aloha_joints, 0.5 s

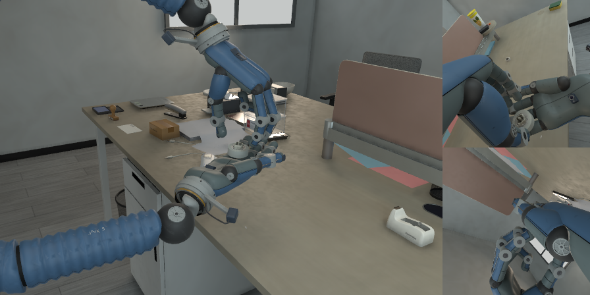R joints 55 -14 139 43 147 38 -113, 834 332 351, 16 49 86, 25 82 -51, 45, tips 92 165 119, 46 229 154, 8 244 162, -31 231 155. L joints 141 -10 -26 86 -121 38 118, 804 354 299, -3 4 -100, -98 19 4, 64, tips 27 -30 198, 42 -121 200, 11 -120 199, -18 -64 107. Torso joints 179. Camera 968 -557 625, -21 91 -37, 97 23 2
[2.468, -0.169, -0.447, 1.506, -2.108, 0.662, 2.066, 0.42, 0.027, -0.030, 0.198, 0.042, -0.121, 0.200, 0.011, -0.120, 0.199, -0.018, -0.064, 0.107, 0.954, -0.251, 2.429, 0.746, 2.566, 0.667, -1.975, 0.29, 0.092, 0.165, 0.119, 0.046, 0.229, 0.154, 0.008, 0.244, 0.162, -0.031, 0.231, 0.155, 0.179]

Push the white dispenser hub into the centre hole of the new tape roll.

[2.486, -0.028, -0.387, 1.461, -2.027, 0.848, 2.128, 0.42, 0.027, -0.030, 0.198, 0.042, -0.120, 0.200, 0.011, -0.120, 0.200, -0.018, -0.064, 0.106, 0.954, -0.250, 2.428, 0.747, 2.566, 0.665, -1.973, 0.30, 0.092, 0.165, 0.119, 0.046, 0.229, 0.154, 0.008, 0.245, 0.162, -0.031, 0.231, 0.156, 0.179]
